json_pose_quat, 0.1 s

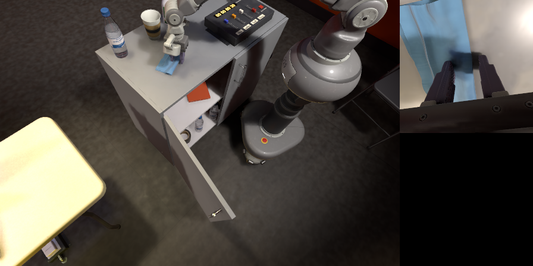R 675 -27 837, 0 0 -100, -97 26 0, 38. Camera 585 684 1536, -3 -42 -90, -100 -3 5
{"arm": {"position": [0.675, -0.027, 0.837], "rotation": [0.000, -0.608, 0.794, 0.001], "gripper": 0.038}}

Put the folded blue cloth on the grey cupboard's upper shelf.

{"arm": {"position": [0.675, -0.027, 0.832], "rotation": [0.001, -0.608, 0.794, 0.001]}}
